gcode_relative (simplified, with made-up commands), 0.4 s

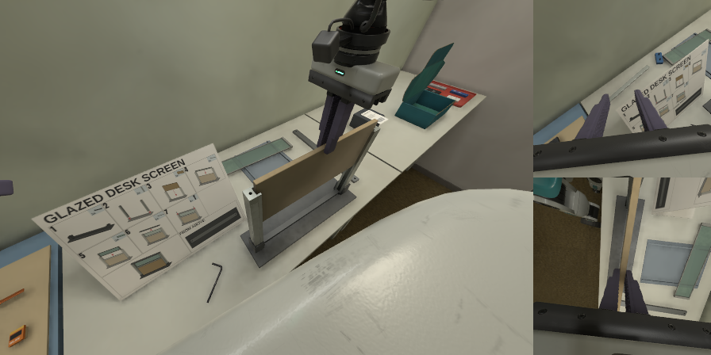R 350 -299 327, -1 0 -100, 99 11 -1, 11. L 492 284 359, 61 -24 -75, -37 -93 0, 50. Base. Head -28 50. Camera 138 -36 583, 57 -30 -77, -47 -88 0

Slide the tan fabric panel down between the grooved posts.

T1 G91 G1 X0.3 Y0.2 Z-66.6 A0.0 B0.0 C0.0 S0.0
